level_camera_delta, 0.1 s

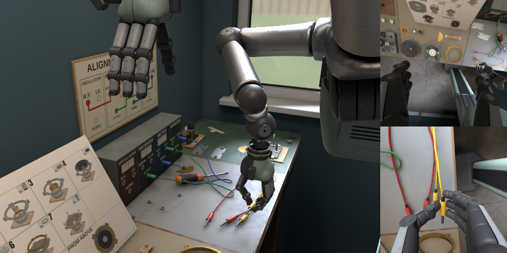R 184 556 826, 0 100 0, 88 0 -47, 8, tips 0 -14 144, 23 7 145, 0 11 147, -23 9 146. L -65 128 555, 0 100 0, 36 0 93, 126, tips 0 76 145, 23 -74 147, 0 -74 147, -23 -74 147. Base. Camera 622, 0 37 93, 100 0 0

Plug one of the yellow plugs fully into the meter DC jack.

R479465527500522500492t500517492i500493497m500489496r500490496 L500500500500500500500 B500500500
